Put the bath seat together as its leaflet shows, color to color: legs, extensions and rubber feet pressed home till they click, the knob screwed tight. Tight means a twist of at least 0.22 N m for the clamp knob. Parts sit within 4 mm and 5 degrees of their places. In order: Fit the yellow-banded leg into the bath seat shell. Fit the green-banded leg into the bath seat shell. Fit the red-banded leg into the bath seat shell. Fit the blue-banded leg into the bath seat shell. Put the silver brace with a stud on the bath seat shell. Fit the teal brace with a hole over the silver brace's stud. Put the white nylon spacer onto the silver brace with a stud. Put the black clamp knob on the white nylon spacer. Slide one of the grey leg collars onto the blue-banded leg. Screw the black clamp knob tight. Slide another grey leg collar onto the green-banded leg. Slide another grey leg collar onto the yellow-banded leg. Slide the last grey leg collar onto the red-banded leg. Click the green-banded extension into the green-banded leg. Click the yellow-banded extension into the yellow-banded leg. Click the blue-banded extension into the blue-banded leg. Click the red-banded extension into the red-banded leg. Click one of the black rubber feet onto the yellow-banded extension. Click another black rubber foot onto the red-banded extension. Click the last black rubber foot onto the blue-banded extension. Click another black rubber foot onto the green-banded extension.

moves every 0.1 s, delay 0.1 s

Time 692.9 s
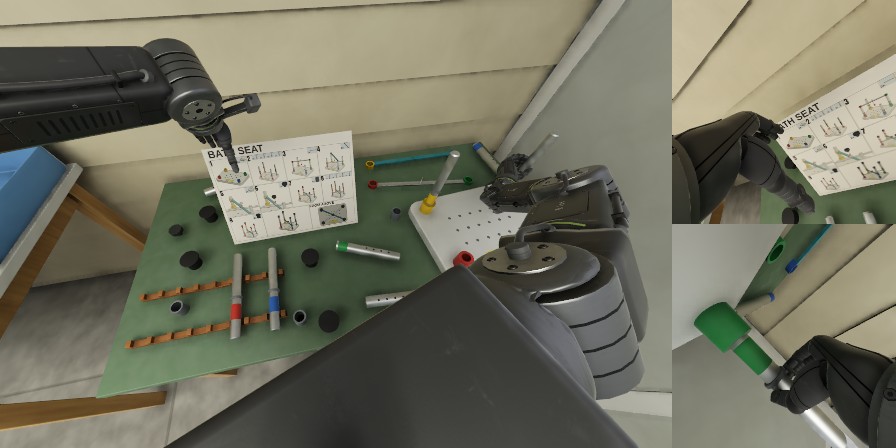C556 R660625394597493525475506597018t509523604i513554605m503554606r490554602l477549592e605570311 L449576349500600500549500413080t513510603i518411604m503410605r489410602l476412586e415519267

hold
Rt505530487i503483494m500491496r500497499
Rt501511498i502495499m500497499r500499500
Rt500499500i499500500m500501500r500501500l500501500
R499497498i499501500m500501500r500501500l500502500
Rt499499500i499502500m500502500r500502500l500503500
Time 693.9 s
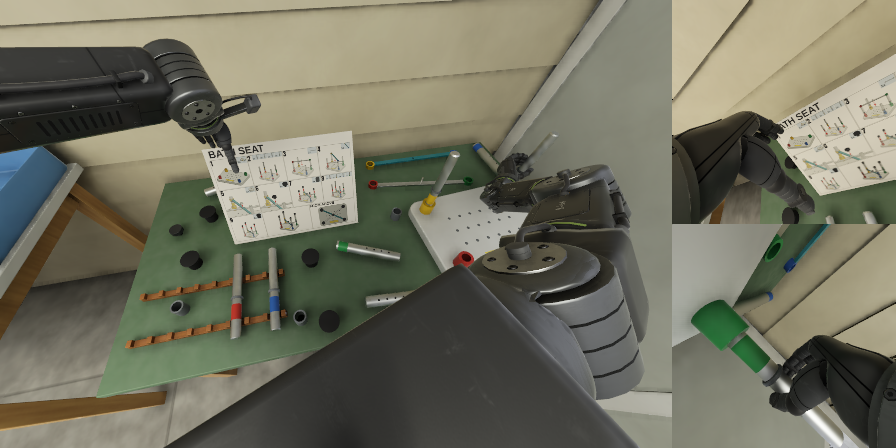C556 R660624394597493525475505597029t510518604i513559605m503559605r489560602l477555592e605570311 L449576349500600500549500413080t513510603i518411604m503410605r489410602l476412586e415519268

Rt502495501i502505501r500505500l500510500
Ri503500500l501505500
Rt501500500
R498499498 L499498498500501500500t500498501i500502501m500503500r500503500l500502501
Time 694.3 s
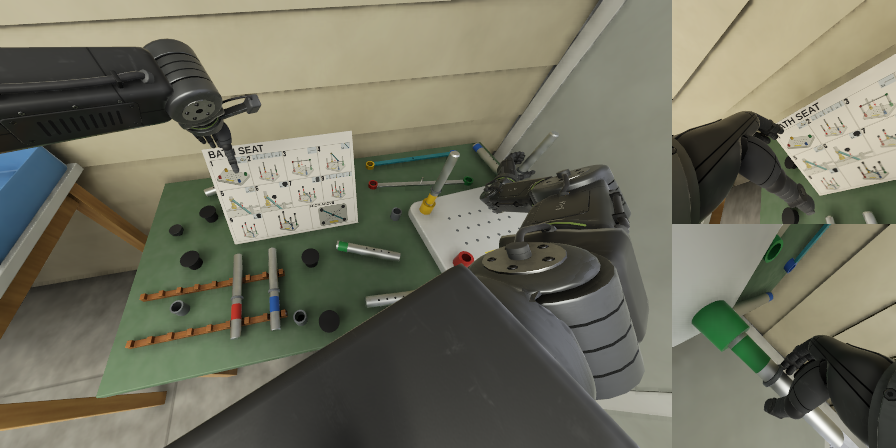C556 R660624394597493525475505597043t512511605i516567606m503567605r489567602l477569592e605570311 L449576349500600500549500413080t513510603i518411604m503410605r489410602l476412586e415519268

R489499496 L499494496500505500500t500492501i500508501m500508500r500508500l500506503
R478498493 L498490494500510500500t500489501i500512501m500512500r500512500l500508504
R468495490 L497492489500516500500t500488500i500512500m500512500r500512500
R463492489 L495497483500521500500t500488500i500511500m500512500r500512500l501506503
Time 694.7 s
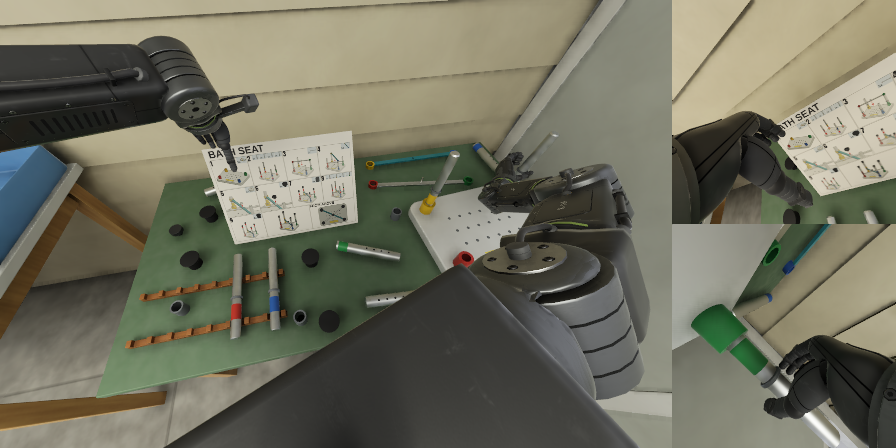C556 R657624393597493525475505597042t512512605i517566605m503567605r489567602l477569592e607567310 L449575348500600500544500410068t513501605i518421606m503420605r490420602l476419589e413519266

R466486490 L494506479500524500500t500488500i500511500m500512500r500512500l501509502
R472483492 L493513476500526499500t500497500i500503500m500505500r500506500l500509502
R483484494 L493519474500527499500t500485499i500506500m500503500r500505500l500509501
L493523473500527499500t500498500i500502500m500502500r500502500l500501500e472516476
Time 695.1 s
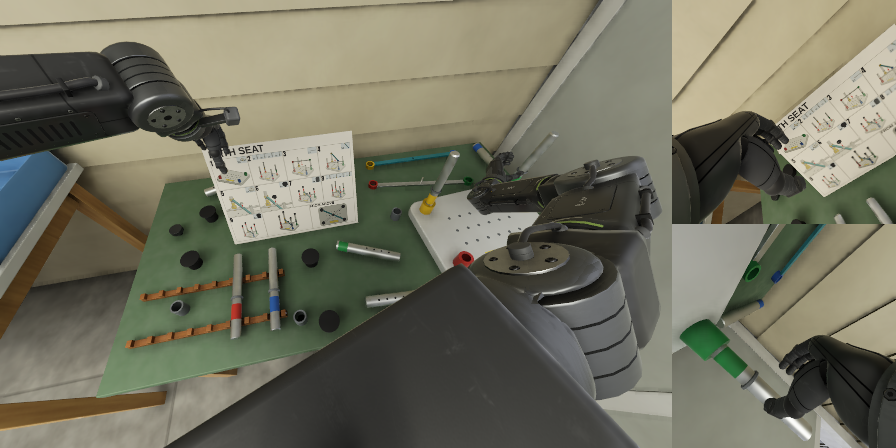C556 R647621390597493525475505597042t512512605i517566605m503567605r489567602l477569592e610562309 L447577343500600500520500402047t513491605i518431605m503431605r490432602l477429592e404522259

R496495498 L493526472500527500500t500496500i500505500m500505500r500504500l500504500
L493528472500526500500t501488498i500508499m500506499
L493531472500526500500t503470491i500517497m500509498
L492533472500526499500t500496500i500503500m500502500
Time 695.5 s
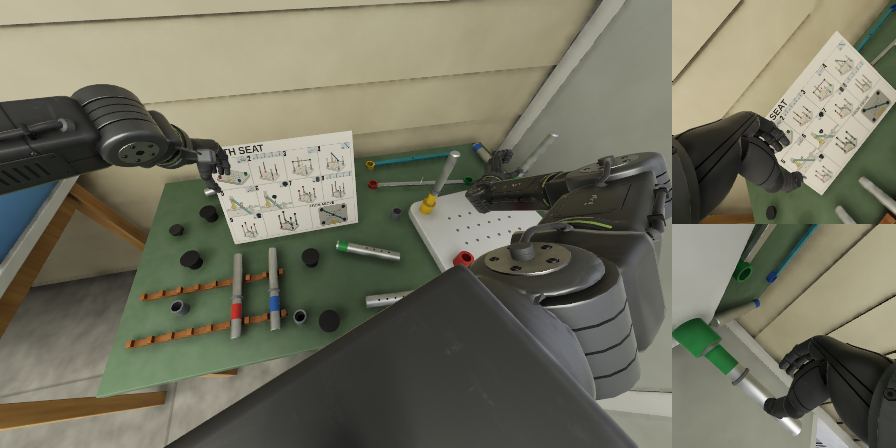C556 R645619390597493525475505597042t512512605i517566605m503567605r489567602l477569592e610561308 L445586333499600500488500401021t514473602i518442605m503438604r490436602l477434592e396527252

L492535472500527499500t499512502i500495501m500498501
L492535471500527499500t498519504
L492537471500527500500i500495500
L493538471500527500500e488523484
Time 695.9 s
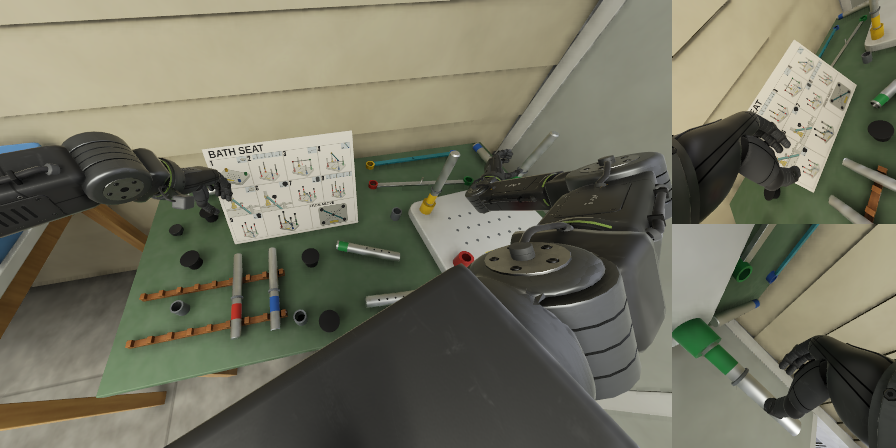C556 R645619390597493525475505597042t512512605i517566605m503567605r489567602l477569592e611561308 L443597325500600500460500408034t513484604i518437605m503436605r490436602l477434592e390535245

L493540472500526500500e489522484
R500499499 L493540472500526499500
L492541472500526499500
L492542472500527500500
